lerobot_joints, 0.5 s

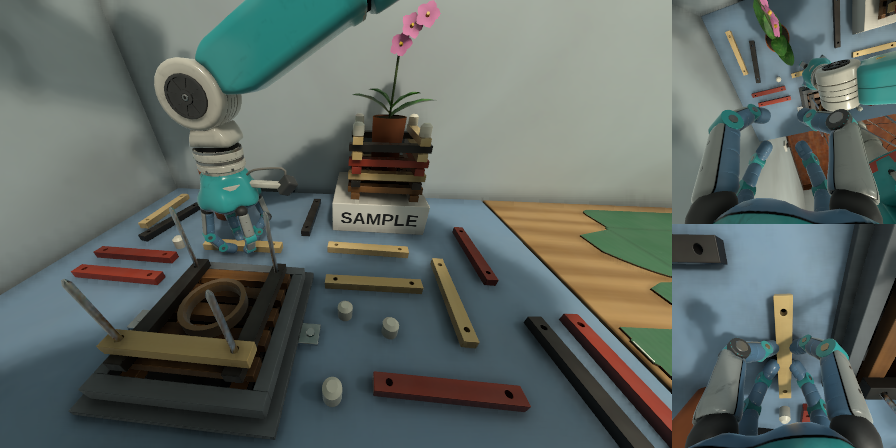R joints 94 17 -106 68 106 -60 -40, 493 -24 16, 1 0 -100, -25 97 0, 21, tips 0 -16 121, 17 0 121, 0 18 122, -16 0 121. L joints 111 28 -80 55 -70 98 -38, 537 62 328, 0 0 -100, 0 -100 0, 43, tips 0 28 123, 28 0 123, 0 -28 123, -28 0 123. Torso joints 432. Base. Head -25 33. Camera 158 -38 245, 76 -35 -54, -42 -91 0
{"right_j1.pos": 94.2, "right_j2.pos": 16.7, "right_j3.pos": -106.3, "right_j4.pos": 68.3, "right_j5.pos": 105.8, "right_j6.pos": -59.7, "right_j7.pos": -39.5, "right_grip.pos": 17, "right_thumb_x.pos": 0.0, "right_thumb_y.pos": -16.3, "right_thumb_z.pos": 121.4, "right_index_x.pos": 17.3, "right_index_y.pos": 0.0, "right_index_z.pos": 121.4, "right_middle_x.pos": 0.0, "right_middle_y.pos": 17.9, "right_middle_z.pos": 121.7, "right_ring_x.pos": -16.1, "right_ring_y.pos": 0.0, "right_ring_z.pos": 121.4, "left_j1.pos": 111.5, "left_j2.pos": 27.5, "left_j3.pos": -80.4, "left_j4.pos": 54.9, "left_j5.pos": -69.6, "left_j6.pos": 98.4, "left_j7.pos": -38.5, "left_grip.pos": 34, "left_thumb_x.pos": 0.0, "left_thumb_y.pos": 28.5, "left_thumb_z.pos": 123.3, "left_index_x.pos": 28.3, "left_index_y.pos": 0.0, "left_index_z.pos": 122.7, "left_middle_x.pos": 0.0, "left_middle_y.pos": -28.3, "left_middle_z.pos": 122.7, "left_ring_x.pos": -28.3, "left_ring_y.pos": 0.0, "left_ring_z.pos": 122.7, "t1.pos": 432.4, "forward.pos": 0.0, "left.pos": 0.0, "turn_left.pos": 0.0, "pan.pos": -25.0, "tilt.pos": 32.9}

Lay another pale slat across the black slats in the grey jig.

{"right_j1.pos": 100.9, "right_j2.pos": 21.4, "right_j3.pos": -104.5, "right_j4.pos": 76.8, "right_j5.pos": 108.4, "right_j6.pos": -62.4, "right_j7.pos": -36.1, "right_grip.pos": 5, "right_thumb_x.pos": 0.0, "right_thumb_y.pos": -4.1, "right_thumb_z.pos": 114.7, "right_index_x.pos": -1.6, "right_index_y.pos": 0.0, "right_index_z.pos": 111.3, "right_middle_x.pos": 0.0, "right_middle_y.pos": -1.2, "right_middle_z.pos": 111.6, "right_ring_x.pos": 2.4, "right_ring_y.pos": 0.0, "right_ring_z.pos": 111.4, "left_j1.pos": 111.5, "left_j2.pos": 27.6, "left_j3.pos": -80.5, "left_j4.pos": 55.0, "left_j5.pos": -69.5, "left_j6.pos": 98.4, "left_j7.pos": -38.5, "left_grip.pos": 35, "left_thumb_x.pos": 0.0, "left_thumb_y.pos": 28.6, "left_thumb_z.pos": 122.6, "left_index_x.pos": 28.7, "left_index_y.pos": 0.0, "left_index_z.pos": 122.8, "left_middle_x.pos": 0.0, "left_middle_y.pos": -28.7, "left_middle_z.pos": 122.8, "left_ring_x.pos": -28.7, "left_ring_y.pos": 0.0, "left_ring_z.pos": 122.8, "t1.pos": 432.4, "forward.pos": 0.0, "left.pos": 0.0, "turn_left.pos": 0.0, "pan.pos": -24.9, "tilt.pos": 32.9}
